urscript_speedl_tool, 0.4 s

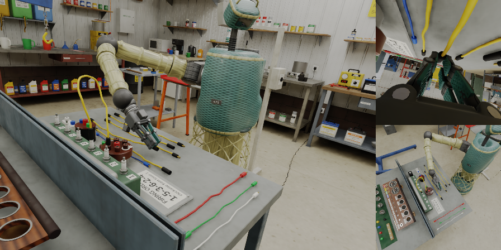R -96 403 874, 65 57 -50, 61 0 79, 13. Base. Camera 467, 4 34 94, 99 -11 0

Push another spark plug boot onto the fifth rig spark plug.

speedl(in_tool([-0.023, -0.004, -0.028, -0.11, 0.14, -0.08]), a=5)
rq_move(255)
set_base([0.000, 0.000, 0.000])
